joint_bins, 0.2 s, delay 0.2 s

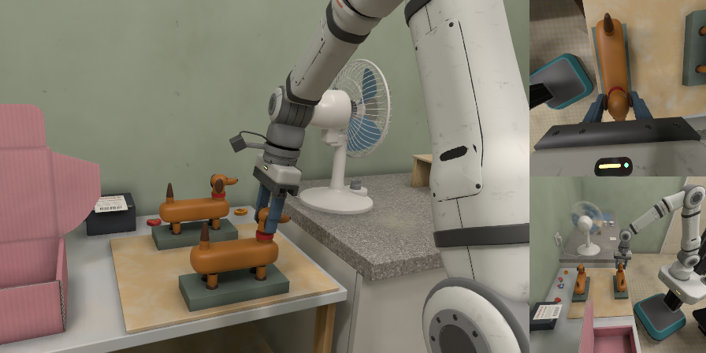R joints 23 19 113 12 46 82, 514 -152 150, 11 12 -99, 92 -39 5, 47. Torso joints 450. Camera -6 389 445, 67 -69 -26, -70 -71 5

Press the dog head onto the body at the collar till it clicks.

128 129 127 128 128 128 86 128
